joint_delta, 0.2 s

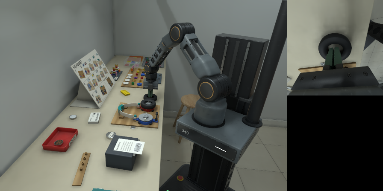R joints 103 43 100 0 38 -139, -49 -458 30, 0 1 -100, -58 81 1, 2. Torso joints 503. Base. Camera 898 312 621, -67 -59 -44, -67 74 3

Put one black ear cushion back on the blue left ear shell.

R500510498500492500504 B500500500
